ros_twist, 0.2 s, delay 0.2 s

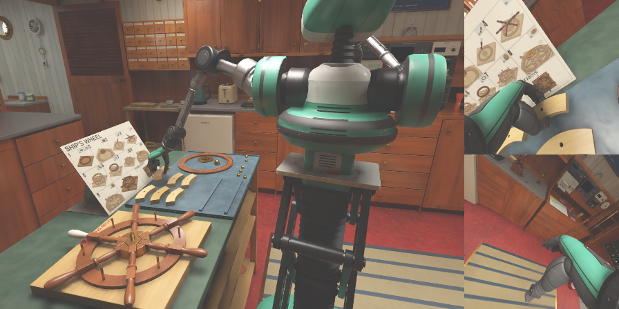R 596 15 471, 0 0 -100, 100 0 0, 96, tips 15 -12 123, 21 106 124, 4 106 125, -13 107 122, -28 104 102. L 45 740 59, 1 1 -100, 22 -98 0, 30, tips 15 -25 124, 24 -69 125, 6 -69 125, -10 -41 57, -21 -40 52. Base. Camera -876 -70 558, 85 40 -34, 42 -91 -2

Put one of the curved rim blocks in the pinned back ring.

right_twist: {linear: {x: 0.000, y: 0.000, z: 0.000}, angular: {x: 0.00, y: 0.00, z: 0.00}}
right_gripper: {position: 0.096}
right_thumb: {thumb_x: 0.000, thumb_y: 0.000, thumb_z: 0.000}
right_index: {index_x: 0.000, index_y: 0.000, index_z: 0.000}
right_middle: {middle_x: 0.000, middle_y: 0.000, middle_z: 0.000}
right_ring: {ring_x: 0.000, ring_y: 0.000, ring_z: 0.000}
right_little: {little_x: 0.000, little_y: 0.000, little_z: 0.000}
left_twist: {linear: {x: -0.200, y: -0.151, z: 0.054}, angular: {x: -0.02, y: 0.03, z: 0.88}}
left_gripper: {position: 0.015}
left_thumb: {thumb_x: 0.000, thumb_y: 0.000, thumb_z: 0.000}
left_index: {index_x: 0.000, index_y: 0.000, index_z: 0.000}
left_middle: {middle_x: 0.000, middle_y: 0.000, middle_z: 0.000}
left_ring: {ring_x: -0.004, ring_y: -0.007, ring_z: -0.006}
left_little: {little_x: -0.003, little_y: -0.008, little_z: -0.008}
cmd_vel: {linear: {x: 0.000, y: 0.000}, angular: {z: 0.00}}
